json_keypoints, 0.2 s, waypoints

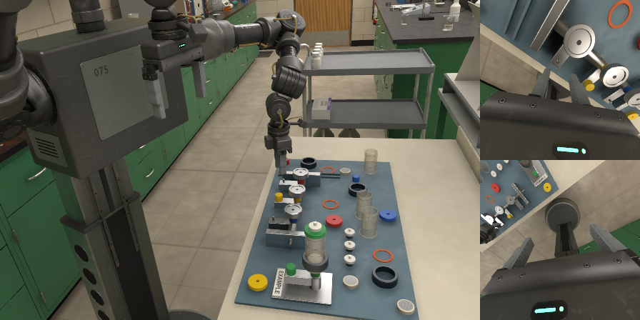R 314 -32 497, 0 0 -100, 0 -100 0, 110. L 274 413 115, 0 0 -100, 71 -71 0, 38. Camera 826 -561 738, -52 72 -46, 83 55 -9
{"right": {"points": [314.1, -32.0, 616.6, 314.0, 33.0, 496.6, 314.1, -97.0, 496.6]}, "left": {"points": [273.9, 413.8, 235.1, 294.3, 393.0, 115.1, 253.2, 433.9, 115.1]}}

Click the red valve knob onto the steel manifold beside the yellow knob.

{"right": {"points": [314.7, -33.0, 616.2, 314.7, 32.0, 496.2, 314.7, -98.0, 496.2]}, "left": {"points": [253.2, 462.0, 222.9, 273.6, 441.5, 102.9, 232.6, 482.5, 102.9]}}
